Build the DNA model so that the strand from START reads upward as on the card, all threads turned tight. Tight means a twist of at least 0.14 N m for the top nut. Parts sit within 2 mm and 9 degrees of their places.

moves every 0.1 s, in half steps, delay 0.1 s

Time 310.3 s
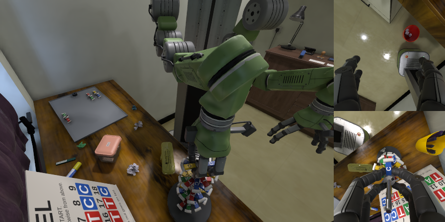C539 R521588300500600500512500401005t518488645i518510646m482510646r482489645e508547374 L618608338500600500404500528126t518574647i518426647m482426647r482574647e594573406

R498500503501514498500
R498500503501518498500
R498500503500518500500
R498500503500512500500
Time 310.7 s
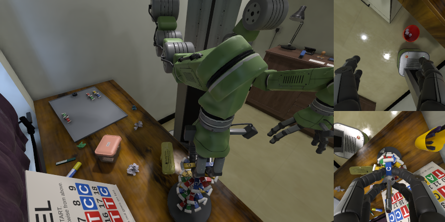C539 R521588300501600500502500400005t518488645i518510646m482510646r482489645e508547374 L617609338500600500404500528126t518574647i518426647m482426647r482574647e594573406

hold
hold
Rt500518491i500475487m500475487r500527485
Rt500506497i500491496m500491496r500510496
Rt500499500i500501500m500501500r500499500
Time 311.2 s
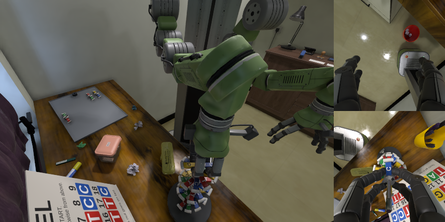C539 R521588300501600500499500400006t518488645i518510646m482511646r482489645e508547374 L617608338500600500404500528126t518574647i518426647m482426647r482574647e594573406

Rt500499500i500501500
Rt500499500i500501500m500501500r500498500
Rt500498500i500502500m500501500r500498500
Rt500496500i500507500m500505500r500495500
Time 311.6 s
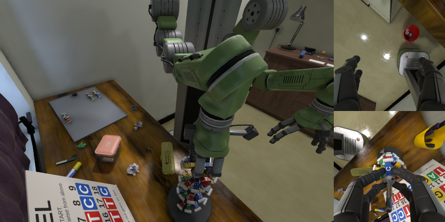C539 R521588300501600500499500400010t518486646i518512646m482513646r482487646e508547374 L617608338500600500404500528126t518574647i518426647m482426647r482574647e594573406

Rt500494500i500509501m500507500r500494501
Rt500496500i500510501m500505500r500493501
Rt500499500i500508501r500493501
Ri500506501r500494501
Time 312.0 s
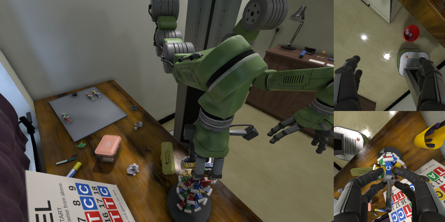C539 R521588300500600500499500400023t518480646i518519646m482519646r482482646e508547374 L617608338500600500404500528126t518574647i518426647m482426647r482574647e594573406

Rr500495501
Ri500503501
Rr500498501
Rt500500501r500498502
Ri500501501r500499502
hold
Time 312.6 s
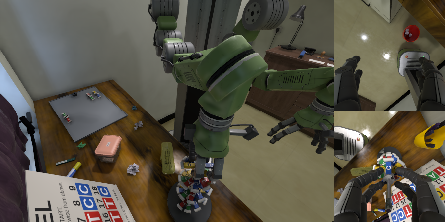C539 R521588300500600500499500400025t518481646i518522646m482519646r482478646e508547374 L617608338500600500404500528126t518574647i518426647m482426647r482574647e594573406

Ri500500501r500500501
hold
R498500503i500499501
R499492502500498500500r500501500
R499480502i500498500
R501460503
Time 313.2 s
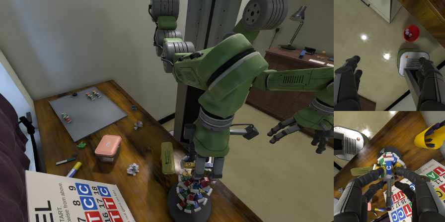C539 R521588300500600500499500400025t518481647i518522647m482519646r482479647e508546373 L617609338500600500404500528126t518574647i518426647m482426647r482574647e594573406

R500444504r500501499
R500428504i500499499
R498418503
R498420503
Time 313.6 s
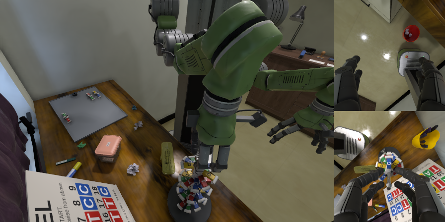C539 R521577300500600500500500400023t518481647i518520647m482519646r482480647e508539373 L617608338500600500404500528126t518574647i518426647m482426647r482574647e594573406

R495432504
R484450504
R468466507500502500500
R451482512500504500500
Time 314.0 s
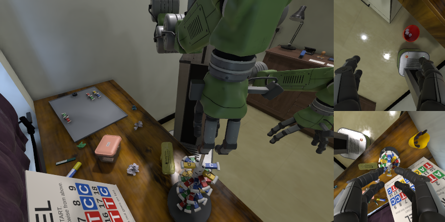C539 R520563300500600500500500400022t518481647i518519646m482519646r482480647e508527372 L618609338500600500404500528126t518574647i518426647m482426647r482574647e594573406

R439496517500506500500
R426508523500508500500
R416516527500508500500
R408524533502508501500
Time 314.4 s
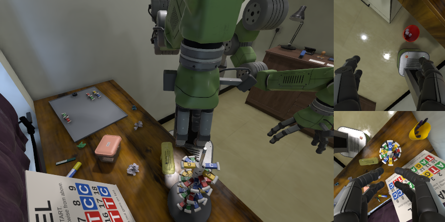C539 R510561302500600500496500400022t518481647i518519646m482519646r482480647e501527375 L617608338500600500404500528126t518574647i518426647m482426647r482574647e594573406

R400528538502508501500
R393532546502510501500
R389534553500512500500
R387536560500512500500
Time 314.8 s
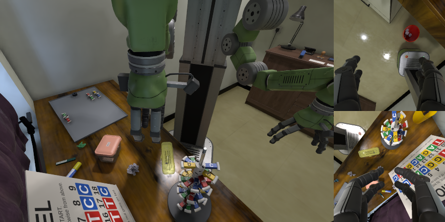C539 R487567310500600500489500401022t518481647i518519646m482519646r482480647e491533382 L617609338500600500404500528126t518574647i518426647m482426647r482574647e594573406

R388536566502512501500
R388538570502512501500
R390538574503512499500
R393540578502514501500
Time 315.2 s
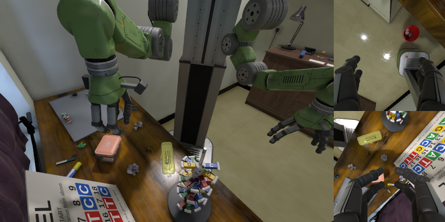C539 R466574321501600499481499402022t518481647i518519646m482519646r482480647e481541393 L617608338500600500404500528126t518574647i518426647m482426647r482574647e595573406

R398540581502514501500
R400540585502514501500
R403540589502514501500
R407542593502514501500
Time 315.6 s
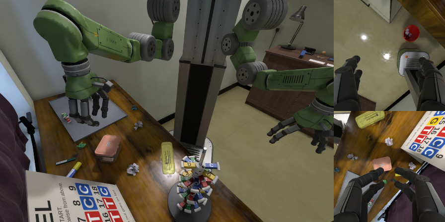C539 R441584340501600499471500404022t518481647i518519646m482519646r482480647e474549404 L617608338500600500404500528126t518574647i518426647m482426647r482574647e595573406

R412542596502514501500
R417542600502516501500
R420542602502516501500
R424544604502514501500
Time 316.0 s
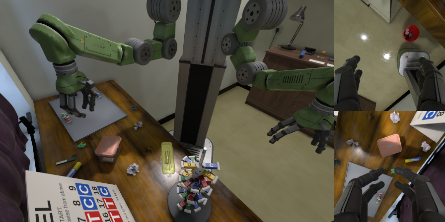C539 R422593360501600499460500408022t518481647i518519646m482519646r482480647e469557415 L617608338500600500404500528126t518574647i518426647m482426647r482574647e595573406

R428544608502514501500
R434544610502514501500
R438546612502514501500
R441546614502514501500
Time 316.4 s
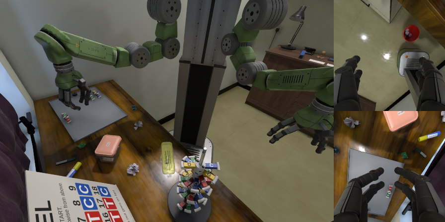C539 R406602382501600499451500413022t518481647i518519646m482519646r482480647e465564424 L617608338500600500404500528126t518574647i518426647m482426647r482574647e595573406

R444546613502514501500
R447546615501512503500
R452546616501512503500
R457546614502512501500
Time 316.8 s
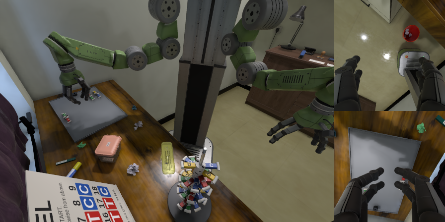C539 R395611403501600500443500418022t518481647i518519646m482519646r482480647e462570433 L617608338500600500404500528126t518574647i518426647m482426647r482574647e595573406

R460544614502510501500
R465542609502510501500
R471540604501510503500
R475538597501510503500
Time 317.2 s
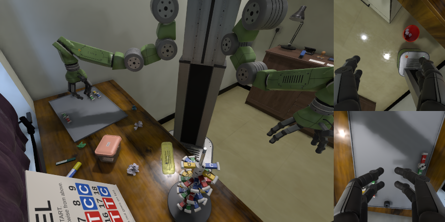C539 R385621427501600499437500422022t518481647i518519646m482519646r482480647e458575441 L617608338500600500404500528126t518574647i518426647m482426647r482574647e595573406

R477534589502508501500
R482530578502506501500
R485526568502506501500
R489518554
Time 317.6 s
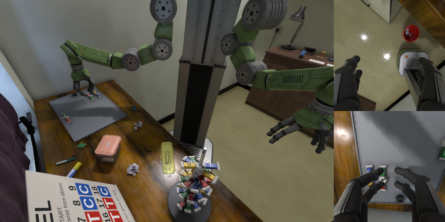C539 R379629447501600500432500427022t518481647i518519646m482519646r482480647e455577447 L617608338500600500404500528126t518574647i518426647m482426647r482574647e595573406

R492512540501502503500
R497512521501502503500
R500510507
hold
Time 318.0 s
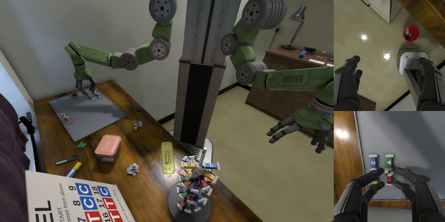C539 R377634458500600500430500429022t518481647i518519646m482519646r482480647e453577450 L617608338500600500404500528126t518574647i518426647m482426647r482574647e595573406

hold
hold
hold
hold
R505498499
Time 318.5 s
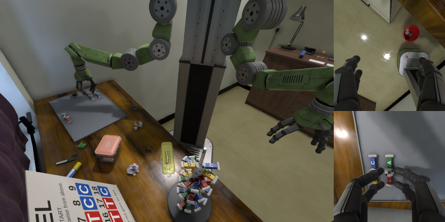C539 R377635458500600500430500429022t518481647i518519646m482519646r482480647e453578450 L617608338500600500404500528126t518574647i518426647m482426647r482574647e595573406

hold
hold
hold
R503508499500502500500
R504516498500504500500
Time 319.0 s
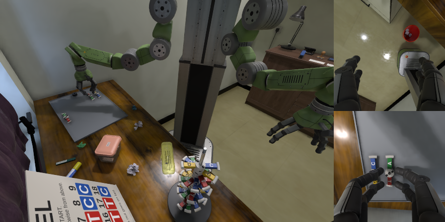C539 R377635457500600500430500429022t518481647i518519646m482519646r482480647e454578450 L617608338500600500404500528126t518574647i518426647m482426647r482574647e595573406

R504524498500504500500
R503528499
R502526501
R502516501
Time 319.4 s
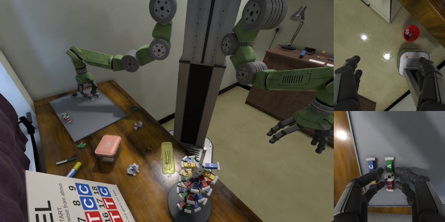C539 R378640457500600500428500431022t518481647i518519646m482519646r482480647e454580450 L617608338500600500404500528126t518574647i518426647m482426647r482574647e595573406

R502508501
hold
hold
hold
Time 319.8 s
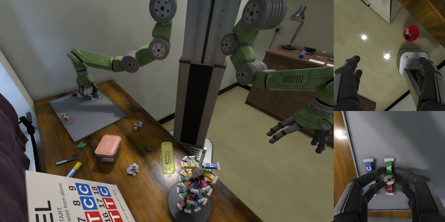C539 R378642457500600500428500431022t518481647i518519646m482519646r482480646e454581450 L617608338500600500404500528126t518574647i518426647m482426647r482574647e595573406

hold
R501500503t500506500i500496500m500496500r500505500
hold
R501500503t500506500i500496500m500496500r500505500
Rt500506500i500495500m500496500r500505500
Rt500505500m500496500r500505500
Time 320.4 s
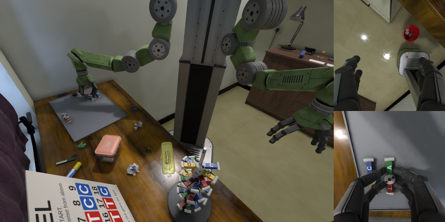C539 R377642457500600500428500430012t518487647i518515646m482515646r482485647e454580450 L617608338500600500404500528126t518574647i518426647m482426647r482574647e595573406

Rt500506500i500495500m500496500r500505500
R500500500500498500500t500500499i500501500m500500501r500502500
Rt500510495i500485494m500487494r500513494
Rt500519489i500472485m500473485r500526485
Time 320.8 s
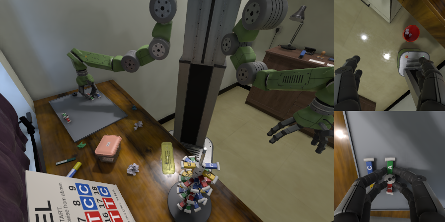C539 R377642457500600500429500430009t518489647i518515647m482514647r482488647e454580450 L617608338500600500404500528126t518574647i518426647m482426647r482574647e595573406

Rt500526485i500463478m500465478r500534478
R502494501i500465478r500533479
R503488502i500465479
R502476501m500467480r500532480
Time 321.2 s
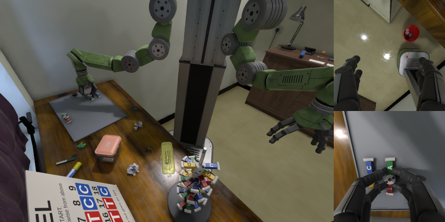C539 R377642457500600500429500430005t518491646i518513646m482512645r482490645e454580450 L617608338500600500404500528126t518574647i518426647m482426647r482574647e595573406

R501466498
R504462486500498500500
R504464470500494500500
R507464453500492500500
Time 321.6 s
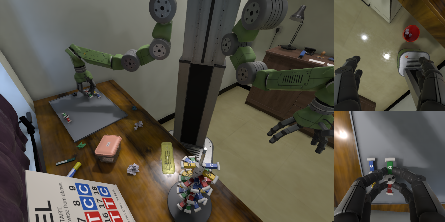C539 R378635455500600500430500429005t518491646i518513646m482512645r482490645e454579449 L617608338500600500404500528126t518574647i518426647m482426647r482574647e595573406

R511466439500490500500
R515466425500488500500
R518464415500486500500
R521462407500484500500
